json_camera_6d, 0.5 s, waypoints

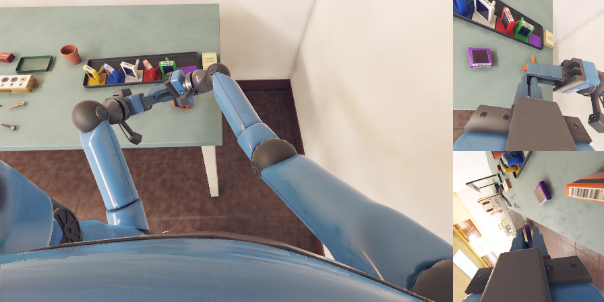R -230 -179 768, -92 16 36, 39 53 75, 20. L -243 -154 739, 29 -35 89, 92 -16 -36, 9. Camera 733, 0 -45 -89
{"right": {"position": [-0.230, -0.179, 0.768], "rotation": [0.070, -0.830, 0.553, 0.387, 0.534, 0.752], "gripper": 0.020}, "left": {"position": [-0.243, -0.154, 0.739], "rotation": [-0.269, -0.924, -0.273, 0.919, -0.162, -0.359], "gripper": 0.009}}

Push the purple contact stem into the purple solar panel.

{"right": {"position": [-0.230, -0.179, 0.769], "rotation": [0.070, -0.831, 0.552, 0.394, 0.531, 0.750], "gripper": 0.000}, "left": {"position": [-0.243, -0.155, 0.739], "rotation": [-0.270, -0.922, -0.277, 0.921, -0.163, -0.355], "gripper": 0.000}}
